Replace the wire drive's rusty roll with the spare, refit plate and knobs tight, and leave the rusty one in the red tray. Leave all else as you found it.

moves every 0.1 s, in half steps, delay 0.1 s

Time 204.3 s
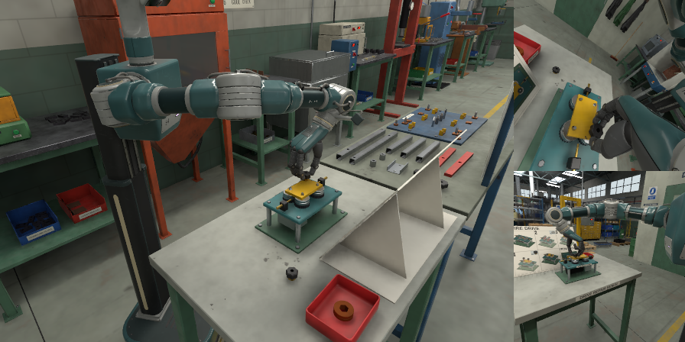C528 R531608447500600500411500455023t514527625i524564626m506565626r490541566l478540559e486546417

R499500503500594500500t502511497i499495498m499496498r500500498l501500499
R499500503500614500500t502519495i498493497m499494497r500500497l501500497
R498498501500618500500t502518495i498491497m500492497e479514444
R496498502498618501500t502517495i498490497m500491497r500500497
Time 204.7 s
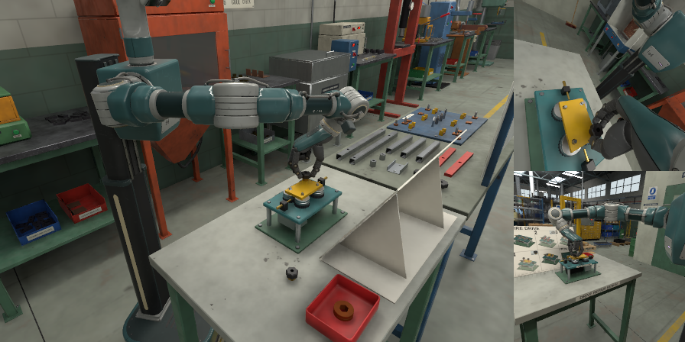C528 R531608447500600500402500518020t515529624i524564626m506564625r490541564l479540557e485549413

R497498503498618501500r500500497l500500498e455498420
R497498503500618500500l500500498
R499496503500618500500r500500497l500501498e433492410
R497496503500618500500
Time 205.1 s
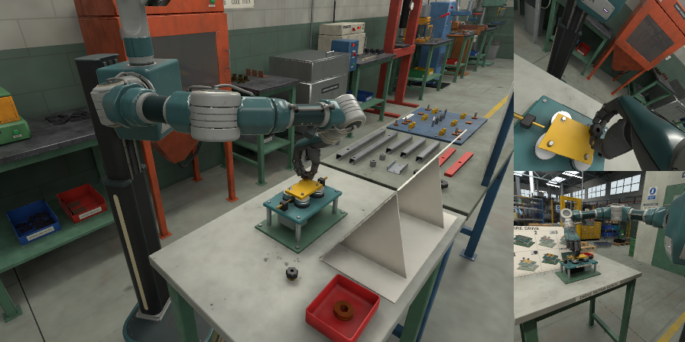C528 R531608447500600499448501585020t515529624i524564626m506564625r490540560l479540555e476549397

R497498503499616498500t502517495r500501497l500501498e424474425
R497498503499612498500
R497496503500606500500e443448462
R497498503500592500500r499501498l500501498
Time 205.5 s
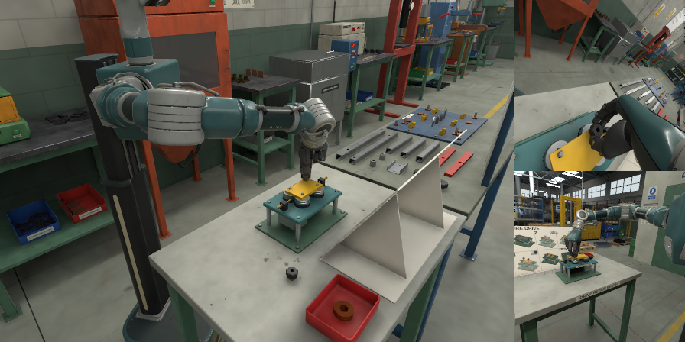C528 R531608447500600499525501597020t515529624i524563626m506564625r490541558l478541553e461544382

R498498505500576500500e477428502
R498498505499566498500
R498498505499562498500
R498498505498556501500
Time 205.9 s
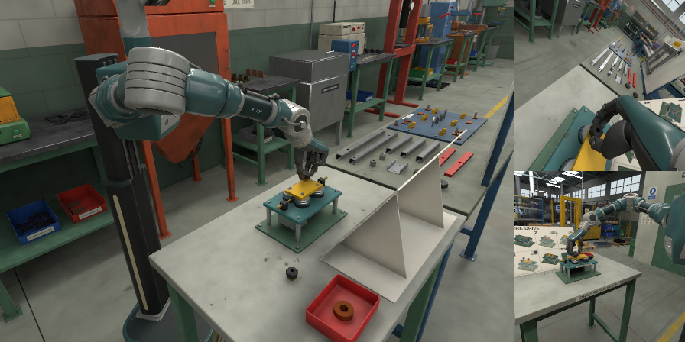C528 R531608447500600500572500570020t514529624i524563626m506564625r490542556l478542551e456530381

R497498503498550501500e511420559
R497498503498548501500e508456538
R495498504498546501500e505498506
R495500504496550502500e507530486
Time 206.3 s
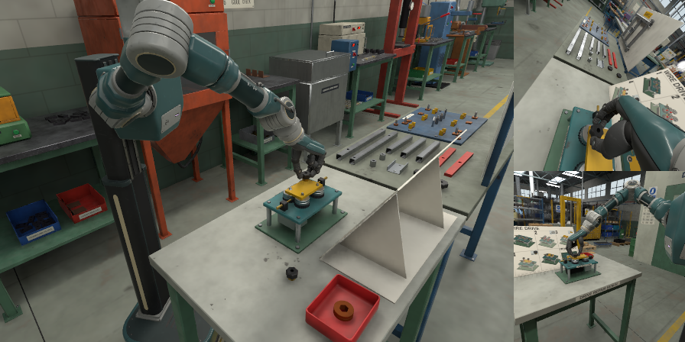C528 R531608447500600501592500540020t513529624i524563626m506564626r490542556l478542551e457514391

R497500503496572502500t505517495m500491496r500501500e519560478
R497500503496598500500e537566494
R498500501496614500500
R499500503496618500500
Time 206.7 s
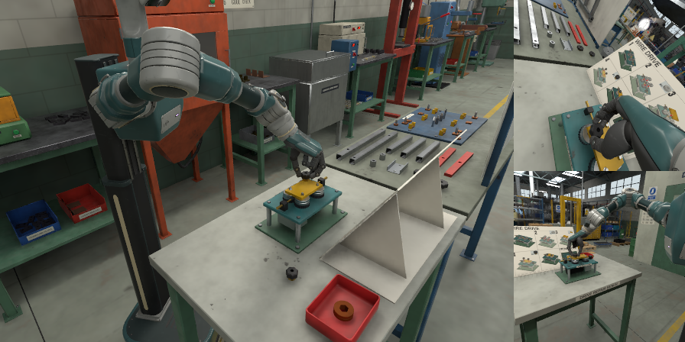C528 R531608447500600501599500485020t515529624i524564626m506565625r490543556l478542551e460524388

R499500503496618502500e569500585
R499500503496618502500
R498500501495618502500e560514585
R498498501495620502500
